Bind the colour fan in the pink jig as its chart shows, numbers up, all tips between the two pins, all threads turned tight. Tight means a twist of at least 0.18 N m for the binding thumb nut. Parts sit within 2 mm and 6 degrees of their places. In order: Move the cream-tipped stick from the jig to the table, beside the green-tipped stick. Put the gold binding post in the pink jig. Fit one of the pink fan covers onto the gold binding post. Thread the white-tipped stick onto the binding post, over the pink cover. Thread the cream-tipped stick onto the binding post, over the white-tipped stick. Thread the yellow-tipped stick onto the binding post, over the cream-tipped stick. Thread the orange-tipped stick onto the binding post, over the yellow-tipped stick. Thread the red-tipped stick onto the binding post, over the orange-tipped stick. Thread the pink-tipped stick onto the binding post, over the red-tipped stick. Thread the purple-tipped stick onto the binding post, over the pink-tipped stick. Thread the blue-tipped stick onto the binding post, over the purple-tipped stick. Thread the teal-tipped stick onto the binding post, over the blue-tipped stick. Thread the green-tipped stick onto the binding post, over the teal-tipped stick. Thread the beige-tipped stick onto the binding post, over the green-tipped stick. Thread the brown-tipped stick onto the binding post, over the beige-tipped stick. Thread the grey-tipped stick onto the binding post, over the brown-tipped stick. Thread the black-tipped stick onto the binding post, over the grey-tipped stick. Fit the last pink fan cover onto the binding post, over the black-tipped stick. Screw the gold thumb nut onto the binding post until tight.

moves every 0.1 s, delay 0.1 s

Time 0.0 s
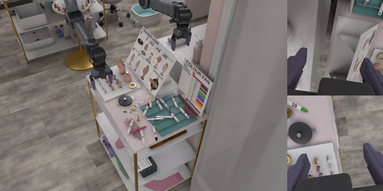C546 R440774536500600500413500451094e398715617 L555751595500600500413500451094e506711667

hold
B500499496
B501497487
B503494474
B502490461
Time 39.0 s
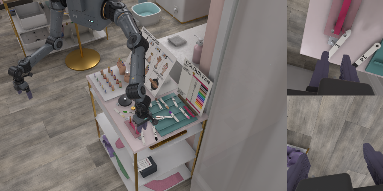C546 R290852593500600500414500551094e338792669 L496808482497600501584502554023e491715553

L505520492499530501500
L503522495499518500500
L501520498499506500500
L501511499
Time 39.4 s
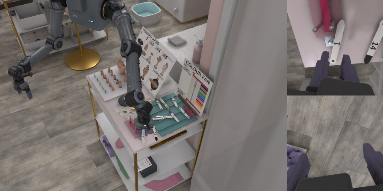C546 R290852593500600500414500551094e338792669 L497817479497600501598503519023e482724550

L500503500500500500500
hold
hold
L500507501
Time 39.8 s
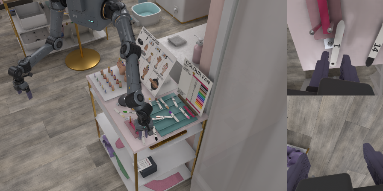C546 R290852593500600500414500551094e338792669 L497819479497600501598503519023e481726551

L500514503
L499515503
L500513501
L500509499
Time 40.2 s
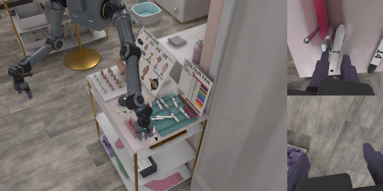C546 R290852593500600500414500551094e338792669 L497824480497600501598503519023e481729551

L500505500
L500502500
hold
hold
L500501500499500500477
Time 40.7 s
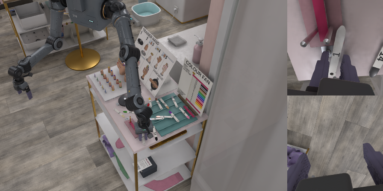C546 R290852593500600500414500551094e338792669 L497826480497600501598503519023e480731551

hold
L500501500500500500500
hold
hold
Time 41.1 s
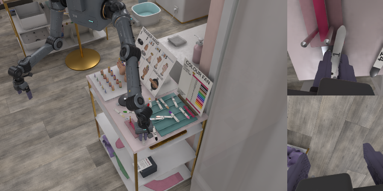C546 R290852593500600500414500551094e338792669 L497826480496600501598504519013e480731551

hold
hold
hold
L501489500
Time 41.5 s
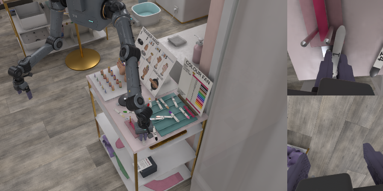C546 R290851593500600500414500551094e338792669 L497826480496600501598504519013e480731551

L500476501500499500500
L499464501500493500500
L498460503501484500500
L495471506502473500500
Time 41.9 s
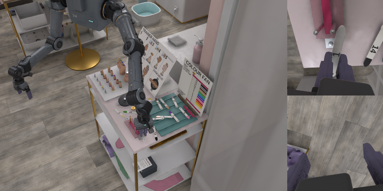C546 R290852593500600500414500551094e338792669 L497814480496600500596503527013e485722551

L491485509503463500500
L491493510503459500500
L493496509503459500500
L494498508503459499500
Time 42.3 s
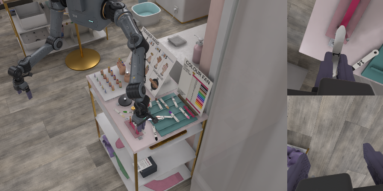C546 R290851593500600500414500551094e338792669 L494807483496600502567501574013e492716553

L493499508503459499500
L492500509503459499500
L493500509503459499500
L493500508502459499500e511499505
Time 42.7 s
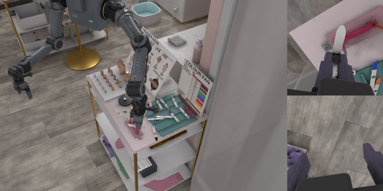C546 R290851593500600500414500551094e338792669 L491807487496600504509497600013e496717555

L493500508502458498500e509496503
L492500509503458498500e506499503
L492500508503459499500e506499503
Re500500500 L493500508503459499500e507497503
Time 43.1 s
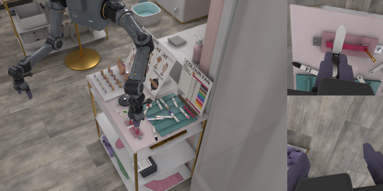C546 R290852593500600500414500551094e338792669 L487807491496600505447494585013e499717557

L493499508502458498500e507499503
L493500508502458498500e507496503
L493501509503459498500
L493500508503459498500e504499502
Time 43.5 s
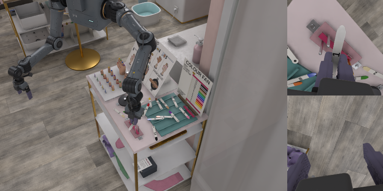C546 R290851593500600500414500551094e338791669 L484807495496600506407494536013e503716558

L493501508503459497500e504499501
Re500501500 L493499508503460497500e504498502
L494500508502463498500e505497502
L495503506502471498500
